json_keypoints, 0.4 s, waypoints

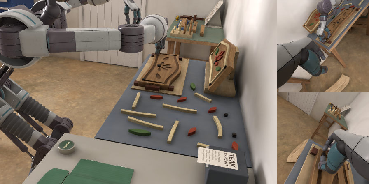R 666 497 36, 3 5 -100, 18 98 5, 10, tips 25 36 134, 26 78 136, 9 54 83. L 452 683 176, 0 0 -100, -86 51 0, 26, tips 22 -35 153, 30 -81 154, 6 -81 154. Camera 721 -1272 609, -9 89 -44, 99 12 6
{"right": {"points": [662.9, 491.1, 155.8, 663.5, 482.0, 35.2, 668.8, 511.5, 36.8], "thumb": [24.8, 35.6, 133.6], "index": [26.3, 77.6, 136.0], "middle": [8.7, 54.5, 83.2]}, "left": {"points": [451.6, 683.0, 296.1, 432.1, 694.9, 176.1, 471.8, 671.5, 176.2], "thumb": [21.6, -34.6, 153.3], "index": [29.6, -80.7, 154.3], "middle": [6.0, -81.5, 154.3]}}

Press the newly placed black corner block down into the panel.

{"right": {"points": [663.2, 482.7, 170.1, 664.0, 474.8, 49.6, 668.9, 501.9, 51.0], "thumb": [24.8, 37.8, 133.5], "index": [26.5, 78.4, 135.9], "middle": [8.7, 54.5, 89.2]}, "left": {"points": [451.8, 683.0, 296.1, 432.5, 694.8, 176.1, 471.8, 671.6, 176.2], "thumb": [21.5, -34.8, 152.9], "index": [29.6, -80.0, 153.7], "middle": [6.0, -81.6, 154.2]}}
